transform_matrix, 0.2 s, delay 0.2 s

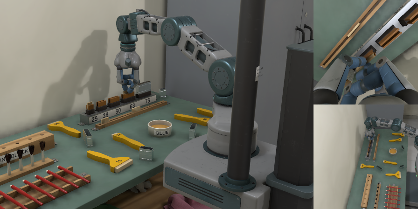R 686 -220 85, 2 -1 -100, 100 1 2, 0, tips 0 -11 157, -15 0 128, 0 7 157, 23 0 97. Base. Camera -534 1012 615, 62 -72 -33, -75 -66 2
matrix: -0.006 1.000 0.019 0.686 1.000 0.006 -0.009 -0.220 -0.009 0.019 -1.000 0.085; gripper: 0.000; thumb: 0.000 -0.011 0.157; index: -0.015 0.000 0.128; middle: 0.000 0.007 0.157; ring: 0.023 0.000 0.097
base: 0.000 0.000 0.000

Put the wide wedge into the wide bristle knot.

gripper: 0.019; thumb: 0.000 -0.023 0.156; index: -0.018 0.000 0.125; middle: 0.000 0.015 0.157; ring: 0.024 0.000 0.098
